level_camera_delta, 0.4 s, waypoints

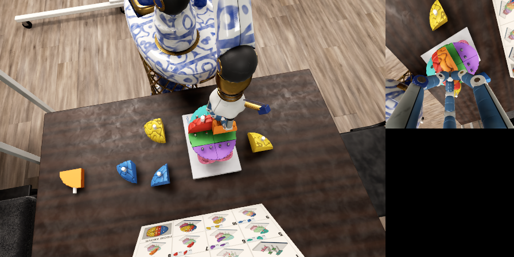R 70 589 275, 0 100 1, -77 0 -64, 7, tips 0 -10 146, 10 6 146, -11 6 147. Base. Camera 1566, -3 92 38, 100 3 0

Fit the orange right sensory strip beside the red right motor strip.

R500515501501500501493t500514493i479490487m520488486 B500500500
